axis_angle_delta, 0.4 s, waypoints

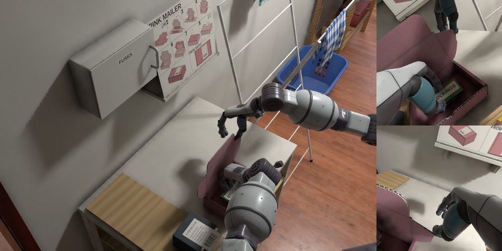R 743 -131 916, -2 29 -96, 100 3 -2, 30, tips 22 33 153, 30 83 154, 6 83 154. L 613 29 840, 0 0 -100, -99 12 0, 30, tips 21 -32 153, 30 -82 154, 6 -83 154. Base. Camera 249 825 2094, 41 -55 -73, -80 -60 0

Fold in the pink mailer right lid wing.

right position: 0.0 0.0 0.0; rotation: 0.51 -0.85 -0.14 0.1; gripper: 3.0; thumb: 0.0 0.1 0.0; index: 0.0 0.0 0.0; middle: 0.0 0.0 0.0
left position: -0.3 0.0 -0.7; rotation: 0.56 0.79 -0.23 0.3; gripper: 3.0; thumb: 0.0 0.0 0.0; index: 0.0 -0.1 0.0; middle: 0.0 -0.1 0.0
base: 0.0 0.0 0.0
